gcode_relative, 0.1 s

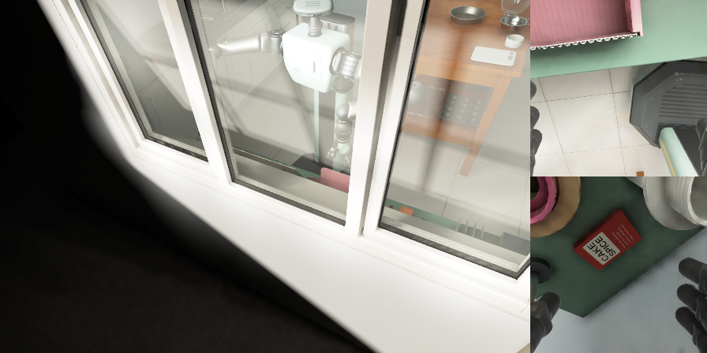R 662 -257 109, 38 7 -92, 37 90 22, 98, tips 0 -59 145, 23 56 146, 0 57 146, -23 57 146. L 320 364 126, 0 0 -100, 0 -100 0, 126, tips 0 76 145, 23 -74 147, 0 -74 147, -23 -74 147. Base. Camera 1383 1027 1365, -45 -53 -72, -68 73 -11

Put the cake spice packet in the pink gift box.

T1 G91 G1 X6.2 Y0.8 Z-10.1 A-0.3 B0.7 C1.1 S98.5
